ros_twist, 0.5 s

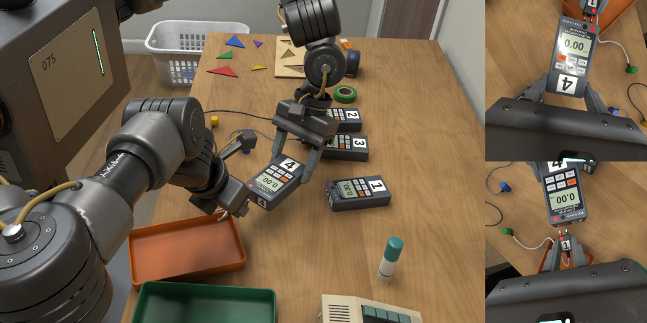R 460 -94 94, 21 43 -88, 90 -43 0, 21. L 533 29 94, -16 -34 -93, -90 43 0, 65. Camera 620 -625 686, -20 72 -66, 96 27 0

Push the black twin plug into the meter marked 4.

right_twist: {linear: {x: 0.007, y: 0.019, z: 0.003}, angular: {x: 0.00, y: 0.00, z: 0.00}}
right_gripper: {position: 0.000}
left_twist: {linear: {x: 0.000, y: 0.000, z: 0.000}, angular: {x: 0.00, y: 0.00, z: 0.00}}
left_gripper: {position: 0.055}
